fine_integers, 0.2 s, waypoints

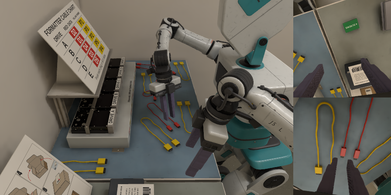R 368 -5 77, -12 23 -96, -90 -44 0, 23. L 376 321 208, 25 -7 -97, 26 97 0, 90. Base. Camera 540 712 722, -8 -80 -60, -99 11 -1
36803,-533,7739,-25350,15732,3400,2314,37612,32076,20787,3744,28580,-490,9000,0,0,0

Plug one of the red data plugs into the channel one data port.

36703,-568,5042,-25247,15975,3276,2313,37625,32076,20783,3743,28582,-489,9000,-2,-3,1
